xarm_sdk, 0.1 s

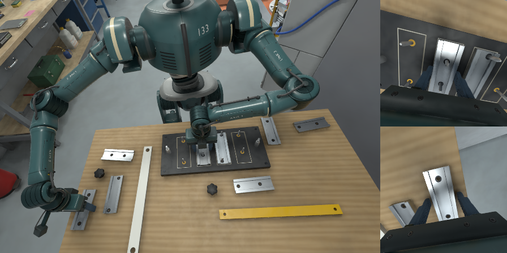R 487 -479 914, 0 0 -100, -17 -99 0, 64. L 339 3 939, 0 0 -100, 11 99 0, 51. Base. Camera 679 -38 1601, -57 1 -82, 15 98 -9
right.set_servo_cartesian([486.6, -478.8, 913.8, -179.9, -0.1, -9.9])
right.set_gripper_position(498)
left.set_servo_cartesian([339.1, 3.1, 938.6, 179.8, -0.1, 173.8])
left.set_gripper_position(397)
base.move(0.0, 0.0, 0.0)

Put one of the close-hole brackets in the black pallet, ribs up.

right.set_servo_cartesian([486.8, -478.9, 913.7, -179.9, -0.1, -9.9])
left.set_servo_cartesian([339.1, 3.2, 934.7, 179.9, 0.0, 173.8])
left.set_gripper_position(312)
base.move(-0.2, 0.2, 0.0)
